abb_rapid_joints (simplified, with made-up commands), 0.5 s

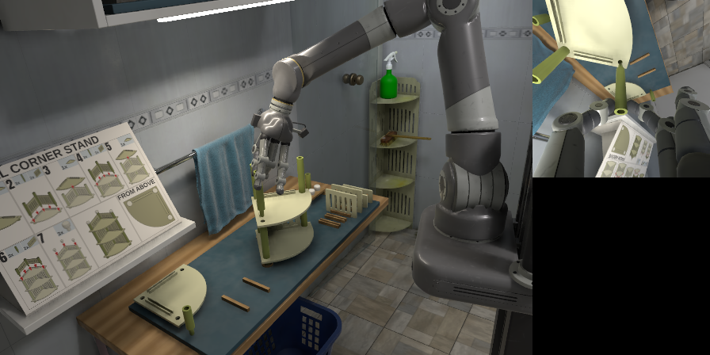R joints 75 19 73 111 -14 53 -150, 590 -15 328, 31 29 -91, -66 75 1, 16, tips 0 -21 175, 30 102 174, 0 18 178, -30 95 176. Torso joints 711. Base. Camera 100 949 802, 40 -82 -42, -91 -40 -9
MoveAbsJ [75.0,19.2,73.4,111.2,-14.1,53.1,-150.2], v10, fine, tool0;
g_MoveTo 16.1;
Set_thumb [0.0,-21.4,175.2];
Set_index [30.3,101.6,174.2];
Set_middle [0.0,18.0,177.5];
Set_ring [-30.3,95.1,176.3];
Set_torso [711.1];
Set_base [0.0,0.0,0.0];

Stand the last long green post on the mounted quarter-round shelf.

MoveAbsJ [72.0,21.4,70.5,113.2,-15.3,48.7,-147.9], v60, fine, tool0;
g_MoveTo 0.8;
Set_thumb [0.0,-16.5,173.4];
Set_index [30.3,108.3,169.7];
Set_middle [0.0,10.6,175.2];
Set_ring [-30.3,94.8,176.5];
